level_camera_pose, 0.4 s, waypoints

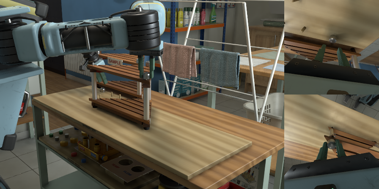R 15 283 1182, 1 100 1, -96 0 29, 26. L -206 435 1682, 30 91 27, -67 0 74, 38. Base. Camera 510, 0 29 96, 100 0 0
R504571546501600501404500529026 L448609671530591527433500574038 B500500500

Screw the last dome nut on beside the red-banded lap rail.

R504572546501600501404500529000 L448620671531591527433500574038
